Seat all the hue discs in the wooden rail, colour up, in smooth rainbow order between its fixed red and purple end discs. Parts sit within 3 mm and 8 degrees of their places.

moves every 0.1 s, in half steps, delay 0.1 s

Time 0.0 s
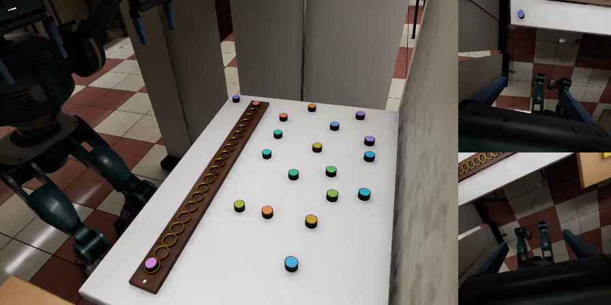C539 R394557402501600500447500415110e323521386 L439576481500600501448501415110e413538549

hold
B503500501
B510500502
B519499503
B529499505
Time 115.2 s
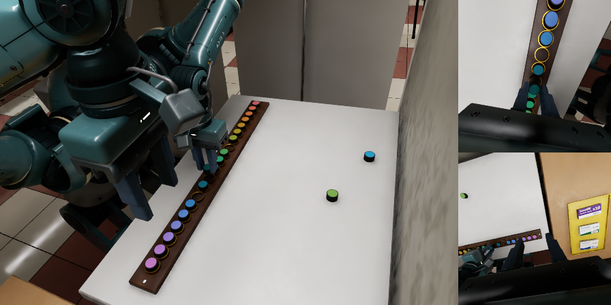C539 R470566312501600500460500409044e400539306 L472624384500600500409500540022e499538447

hold
L500502500
hold
L500500500
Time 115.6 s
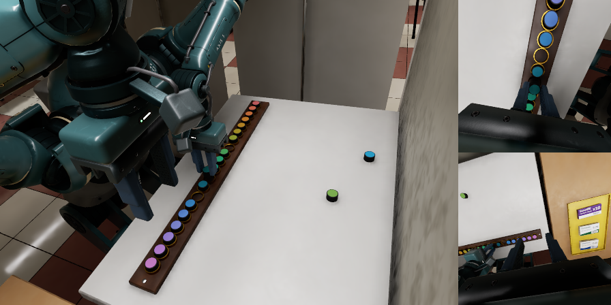C539 R470566312501600500460500409044e400539306 L471625385500600500409500541022e499538447

hold
L500506500
L501512498
L501516498
L501516498
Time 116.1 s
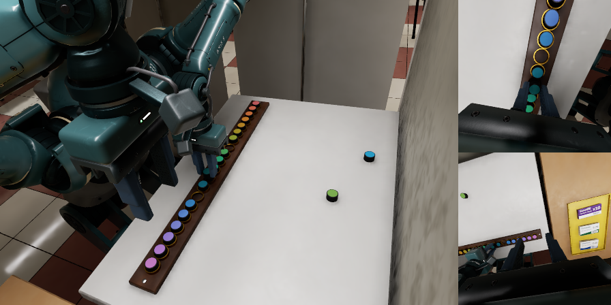C539 R470566312501600500460500409044e400539306 L472627384500600500409500541022e500539446

L500516500
L499512502
L500510500
hold
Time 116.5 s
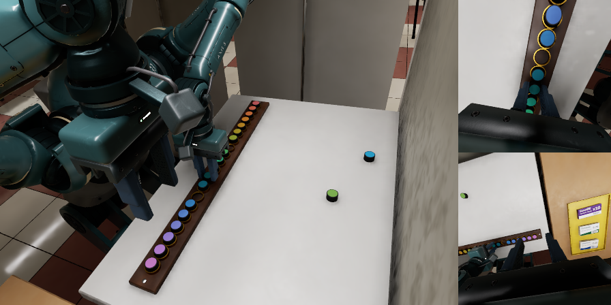C539 R470566313501600500460500409044e400539306 L471629385500600500409500541022e500540445

hold
L500502500500500500510
hold
hold
hold
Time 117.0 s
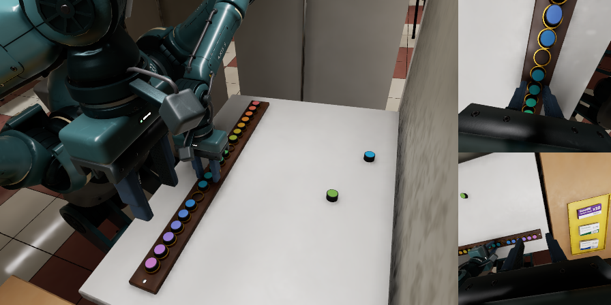C539 R470566312501600500460500409044e400539306 L472629385500600500409500540032e500540445

L500498500500500500512
L502488501500496500500
L504478500498492499500e492484512
L521472501498484499500e495484523
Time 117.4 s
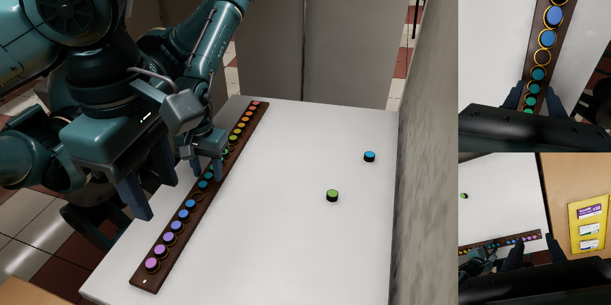C539 R470566312501600500460500409044e400539306 L472627385500600500407500538044e499539446

L540472504498476499500e502488530
L563478505497470501500e509494537
L577486507496466500500
L584496506497464498500
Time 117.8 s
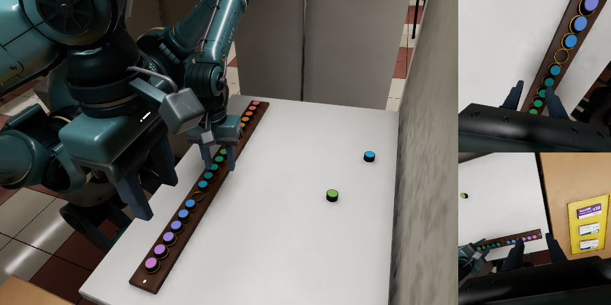C539 R470566313501600500460500409044e400539306 L484622386501600498402501517044e501537454

L586498508497464498500
L586500508498464499500e511508524
L586500508498464499500e509506520
L584500506497464498500e511508516
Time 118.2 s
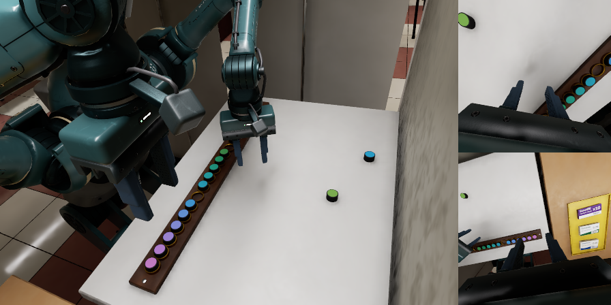C539 R470566312501600500460500409044e400540306 L503622387502600496400502490044e504539459

L586500508497464498500e512510515
L586500508497464498500e510510511
L586500508497464498500
L584500506497464498500e521526509
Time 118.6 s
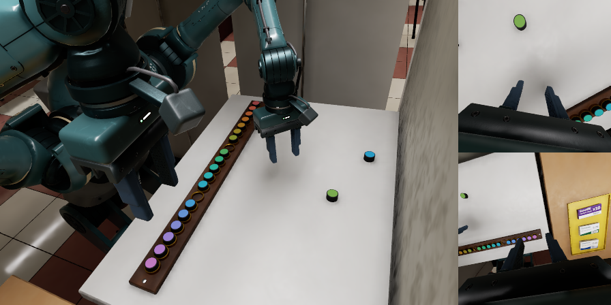C539 R470566312501600500460500409044e400539306 L521622389505600495407503464044e507542461

L586500508497464498500e523532508
L586500508497464498500e518526502
L584500506497464498500e517528499
L584500506497464498500e519534496
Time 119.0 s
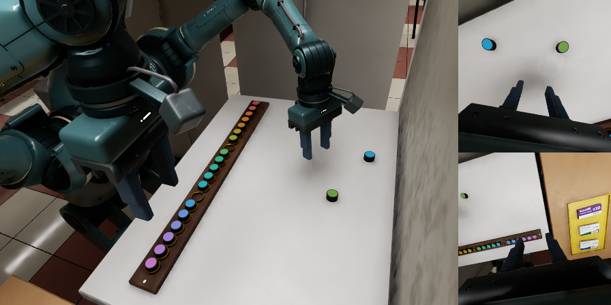C539 R470566312501600500460500409044e400539306 L540622390508600494420502440044e511549462

L586502508497464498500
L586500508497464498500
L583502508497466498500
L575508505497464498500e513540480
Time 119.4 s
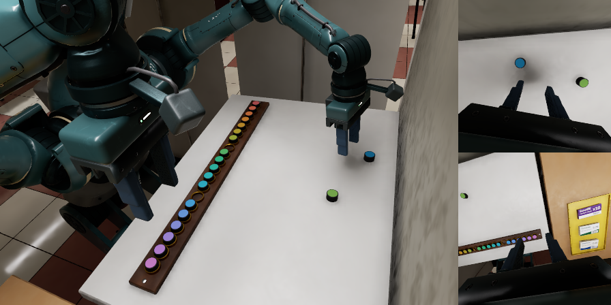C539 R470566312501600500460500409044e400539306 L558622392510599494439501421044e514556459

L563516505497464498500
L544522505497470498500
L525524502498478499500
L510520499498488499500
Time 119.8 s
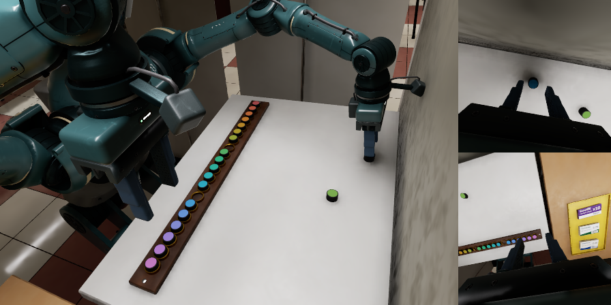C539 R470566313501600500460500409044e400540306 L568627393512599494458500409044e516562455

L504512500
L502504501
L500502500
hold
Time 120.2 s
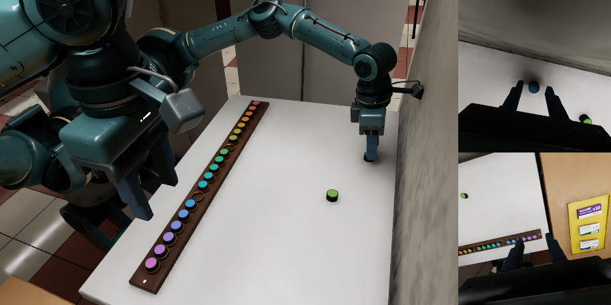C539 R470566313501600500460500409044e400539306 L569628393513599494460500408044e517563455

hold
L500510500500500500496
L499518502500500500488
L499518502
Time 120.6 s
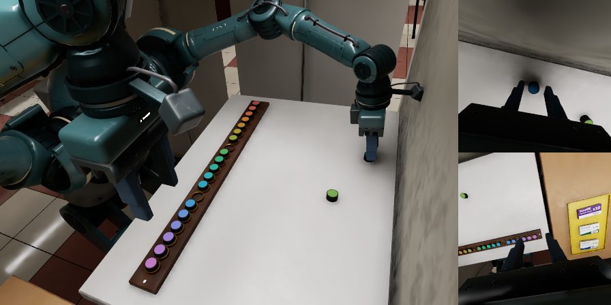C539 R470566312501600500460500409044e400540306 L568630393513599494460500409032e517564455

L500512500
L498508499
hold
L500500500
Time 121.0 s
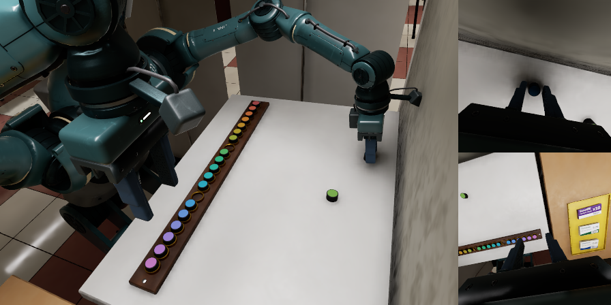C539 R470566312501600500460500409044e400540306 L568632393513599494460500409032e517565456

L500500500500500500483
L500500500
hold
hold
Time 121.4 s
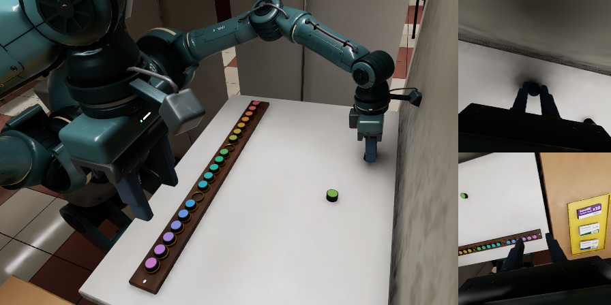C539 R470566312501600500460500409044e400540306 L568632393513599494460500409023e517565456

L500498500
L500488500500504500500
L498474499500508500500
L489460498500514500500
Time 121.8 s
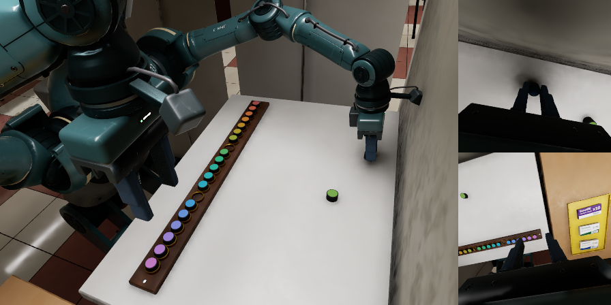C539 R470566312501600500460500409044e400540306 L568629393513599494457500410022e517564456

L475452494500522500500e491468511
L448456488500532500500e488460518
L425468483500536500500e489462524
L413484480500536500500e489468524
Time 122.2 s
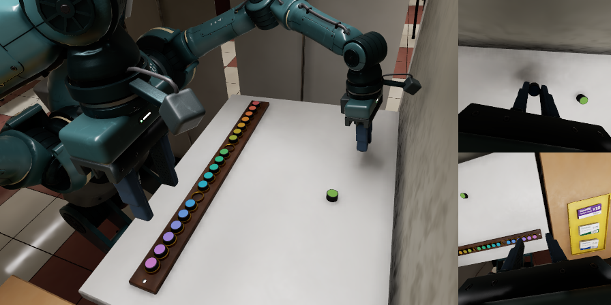C539 R470566312501600500460500409044e400539306 L558621390511599491439500421022e515556460

L409492479500536500500
L407498478502536501500
L409500479502536501500
L407500478500536500500
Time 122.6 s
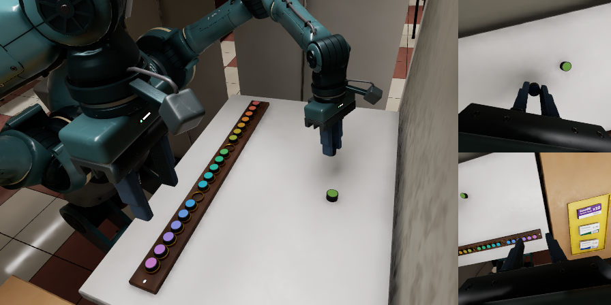C539 R470566312501600500460500409044e400539306 L538620386509599489420500440022e513552463

L409500479500536500500e491484499
L407500478499536502500e489484491
L406500480499536502500e491488487
L406500480500536500500e491488485
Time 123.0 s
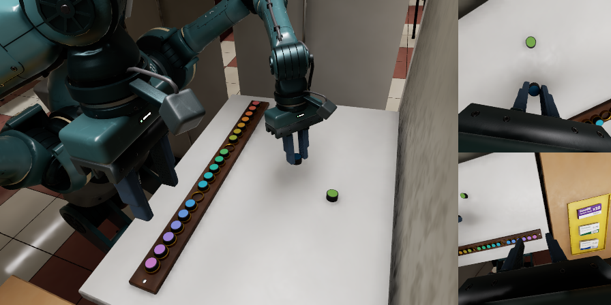C539 R470566312501600500460500409044e400540306 L518620381505599487407500464022e511549462

L409500479500536500500e491490477
L409500479502536501500e491494473
L409500479502536501500e491494470
L406502480500536500500e488494466
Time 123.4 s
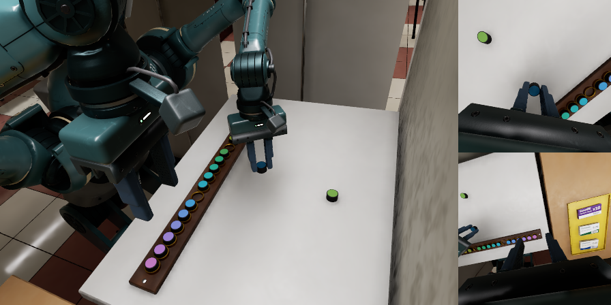C539 R470566313501600500460500409044e400539306 L498620377502599487400500490022e509547456

L406500480499536502500e487494465
L409500479499536502500
L410500480500536500500
L415504484500536500500
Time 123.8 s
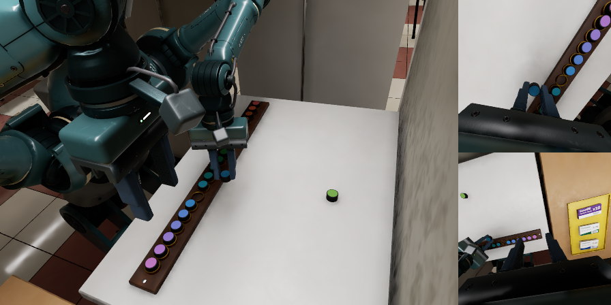C539 R470566313501600500460500409044e400539306 L478620373498599486402500518022e505546448

L427508484499534502500
L448516488499530502500e490508467
L467520493500522500500
L485516497500512500500
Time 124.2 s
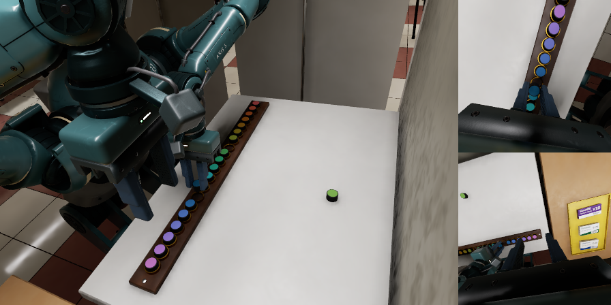C539 R470566312501600500460500409044e400539306 L466623370495599487408500539022e503547440

L496512500
hold
hold
hold
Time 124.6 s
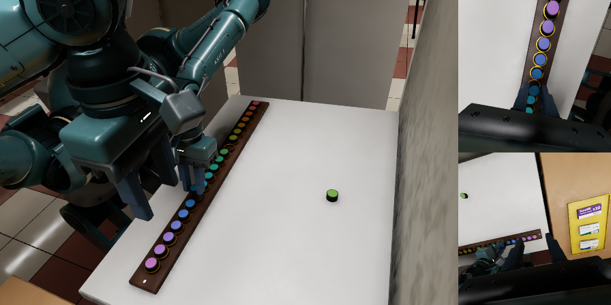C539 R470566312501600500460500409044e400539306 L465624370494599487409500540022e503548440

L502506501
L502512501
L500518500
L500518500
L501514498
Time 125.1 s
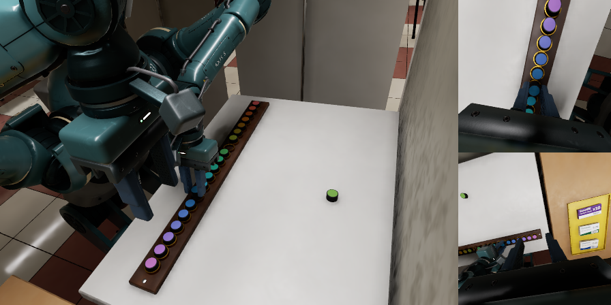C539 R470566312501600500460500409044e400539306 L465627370494599487409500540022e504549439

L501512498
hold
hold
hold
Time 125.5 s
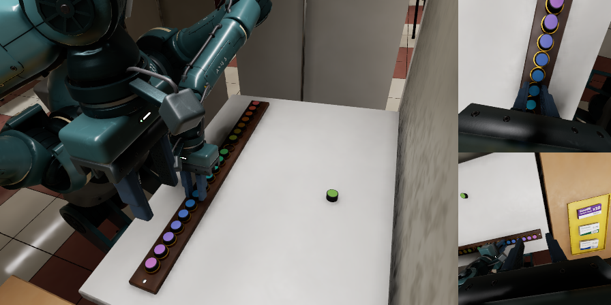C539 R470566313501600500460500409044e400539306 L465629370494599487409500540022e504550438

L500500500500500500510
hold
hold
hold
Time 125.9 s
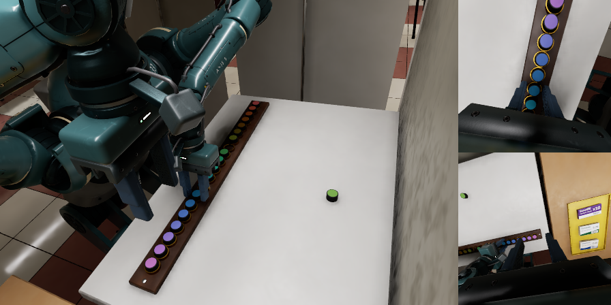C539 R470566312501600500460500409044e400539306 L465629370494599487409500540032e504550438

L502494501500500500512
L503482499
L517472499501500498500
L539470499503500499500
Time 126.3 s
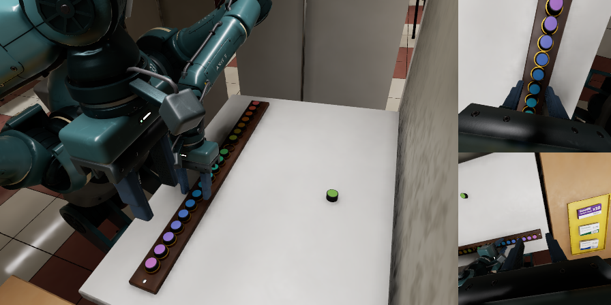C539 R470566312501600500460500409044e400539306 L467626370495599488408500540044e504549440

L564476496503500499500e512502522
L587488494504500498500e516510520
L600494493504500498500e518518516
L606498494506500499500e517522514
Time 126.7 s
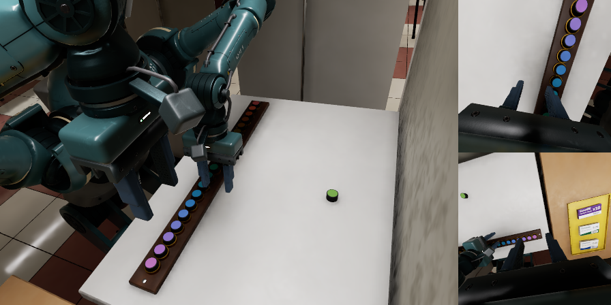C539 R470566312501600500460500409044e400539306 L484622369496599490408500540044e508552444

L604500493506500499500e515522507
L601500494505500496500
L601502494505500496500
L603502492504500498500
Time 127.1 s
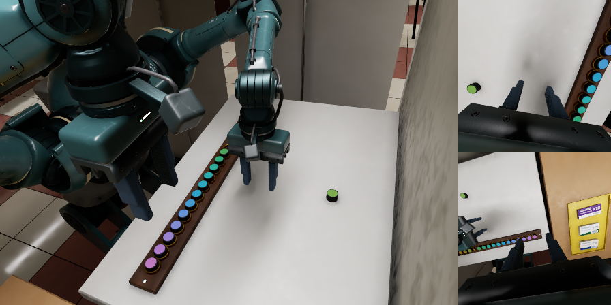C539 R470566313501600500460500409044e400539306 L506622367497600494409499540044e511557445

L603502492504500498500e504522483
L601500494504500498500e499520476
L596504495505500496500e495524471
L585510493
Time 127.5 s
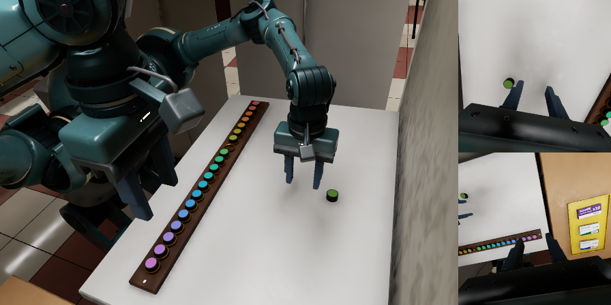C539 R470566312501600500460500409044e400539306 L528623366498600498409499541044e511563440

L565518495502500497500
L543524497502500497500
L523526498
L508518498501498498500
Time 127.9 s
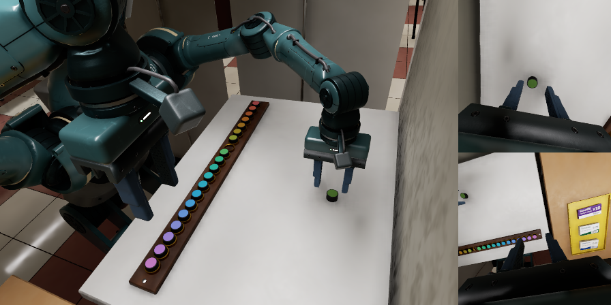C539 R470566312501600500460500409044e400540306 L538627365499600500409500541044e511569435

L501508498
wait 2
L500500500
hold
L500506500500500500496
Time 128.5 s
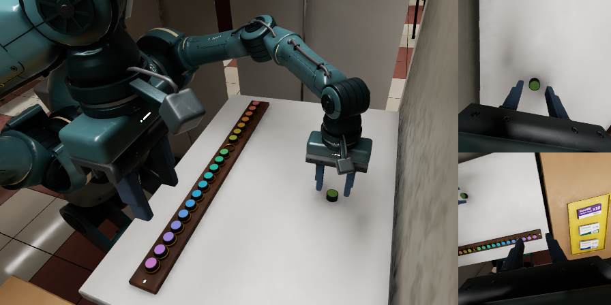C539 R470566312501600500460500409044e400540306 L539628365500600500408500540044e511569435

L500514500
L500520500500500500488
L500516500
L500510500
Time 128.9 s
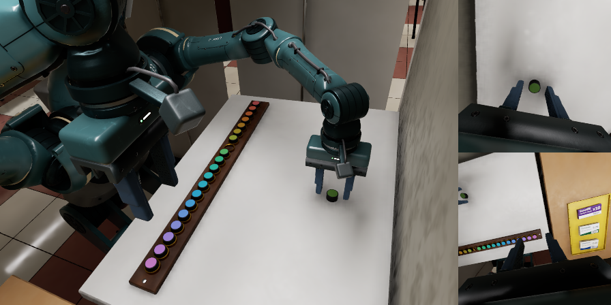C539 R470566312501600500460500409044e400540306 L539632365500600500408500540042e511571435

hold
hold
L500500500500500500482
hold
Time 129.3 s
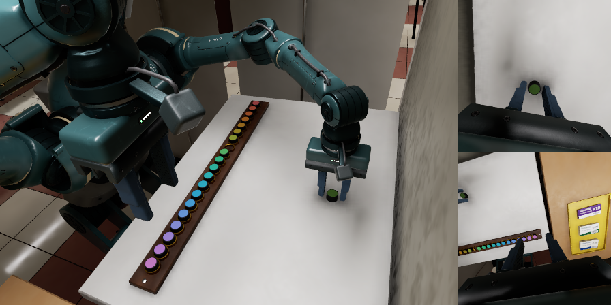C539 R470566312501600500460500409044e400540306 L539632365500600500408500540024e511571435

hold
hold
L500498500
L500486500
L499472502
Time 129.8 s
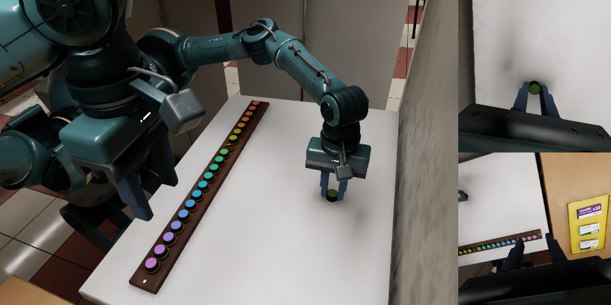C539 R470566312501600500460500409044e400540306 L539632365500600500408500540022e511571435

L489456510e499468513
L475450520e502456530
L452456541e509448556
L432472558
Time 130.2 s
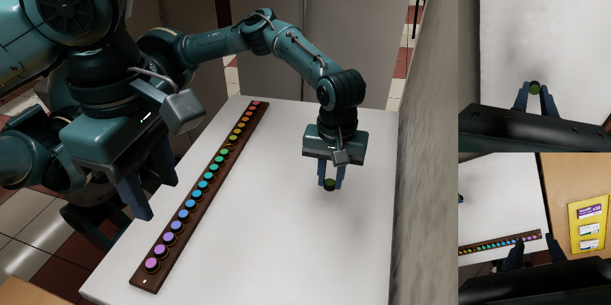C539 R470566312501600500460500409044e400539306 L535623368500600500408500540022e512562442

L422486566
L419494567502502501500
L418500568e501470569
L420500569502500501500e497470564
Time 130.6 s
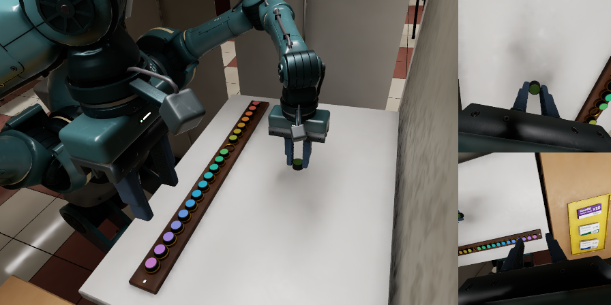C539 R470566312501600500460500409044e400540306 L518620382501600500409501541022e514554459

L420500569e496476562
L420500569e494478558
L420502569e490480553
L419502567e487482549
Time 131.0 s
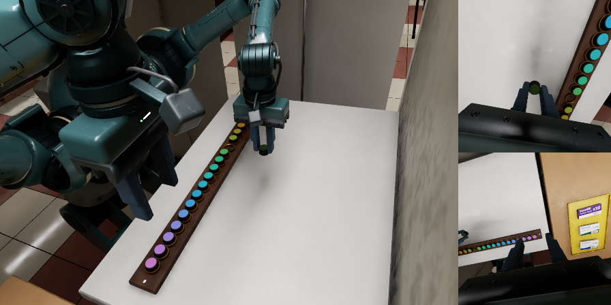C539 R470566313501600500460500409044e400539306 L501620397500600500409500540022e512549472

L427506562
L436508554
L453514539
L470520524
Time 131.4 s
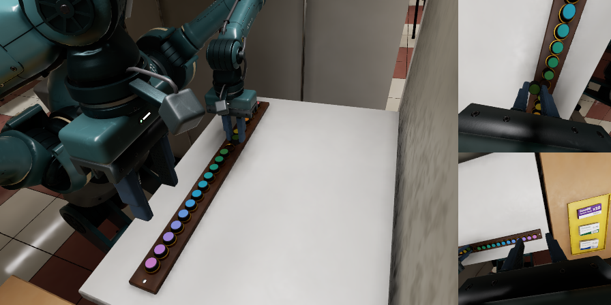C539 R470566313501600500460500409044e400540306 L486621410500600500408500540022e510547479

L486520510
L495514504
hold
hold
